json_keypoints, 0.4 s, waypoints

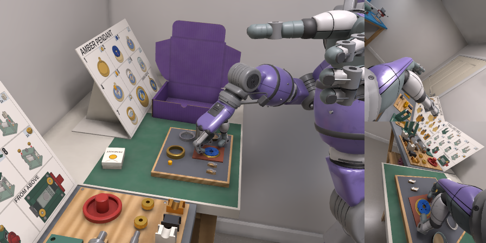R 443 -122 25, 0 0 -100, 81 58 0, 31, tips 15 15 107, 16 79 108, 6 44 74, -10 41 66. L 434 349 458, 93 36 -2, 36 -93 -3, 96, tips 15 12 123, 21 -106 124, 4 -106 125, -13 -107 122. Base. Camera 536 660 540, -1 -88 -48, -100 -2 5
{"right": {"points": [442.1, -121.7, 144.6, 422.1, -136.4, 24.5, 463.3, -106.9, 24.7], "thumb": [15.5, 15.4, 107.0], "index": [16.0, 78.5, 107.6], "middle": [6.0, 43.7, 74.2], "ring": [-10.3, 40.6, 66.3]}, "left": {"points": [322.2, 306.2, 459.8, 455.0, 295.2, 455.8, 413.3, 403.4, 459.6], "thumb": [15.0, 12.0, 123.1], "index": [21.1, -105.6, 124.2], "middle": [4.0, -106.2, 125.3], "ring": [-12.6, -106.9, 121.5]}, "base": [0.0, 0.0, 0.000]}

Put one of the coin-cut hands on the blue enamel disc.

{"right": {"points": [442.0, -120.0, 155.8, 426.3, -131.2, 35.7, 458.9, -108.7, 35.8], "thumb": [17.0, 22.7, 105.9], "index": [16.5, 69.0, 107.2], "middle": [6.0, 43.7, 72.7], "ring": [-10.3, 40.6, 64.8]}, "base": [0.0, 0.1, 0.000]}
